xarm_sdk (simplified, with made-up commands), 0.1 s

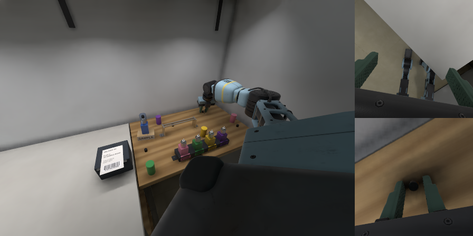R 426 -801 15, 20 -22 -95, -76 -65 -1, 30. L 442 134 272, 0 0 -100, 0 -100 0, 110. Head -57 34. Camera 184 -74 460, 45 -69 -57, -84 -54 0
right.set_servo_cartesian([425.9, -801.1, 15.5, -179.7, -17.4, -49.2])
right.set_gripper_position(229)
left.set_servo_cartesian([442.2, 133.8, 272.1, 180.0, 0.0, 0.1])
left.set_gripper_position(850)
head.move(-57.3, 34.4)

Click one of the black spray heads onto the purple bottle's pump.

right.set_servo_cartesian([425.8, -801.2, 15.7, -179.7, -17.4, -49.2])
right.set_gripper_position(0)
left.set_servo_cartesian([442.2, 133.7, 272.2, 180.0, 0.0, 0.2])
head.move(-57.2, 34.5)
